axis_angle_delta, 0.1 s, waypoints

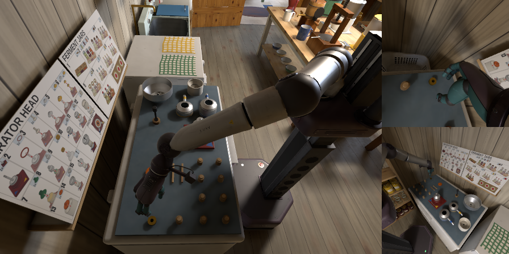R 659 358 118, 0 0 -100, 62 78 0, 48, tips 15 15 124, 24 78 125, 6 78 125, -10 40 66, -21 39 59. Base. Camera 562 585 801, -4 -64 -77, -100 1 4

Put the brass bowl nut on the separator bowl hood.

position: 1.1 2.4 -3.2; rotation: 0.33 -0.29 -0.90 1.6; gripper: 4.9; thumb: 0.0 0.0 0.0; ring: 0.0 0.0 0.0; little: 0.0 0.0 0.0
base: 0.0 -0.1 0.0
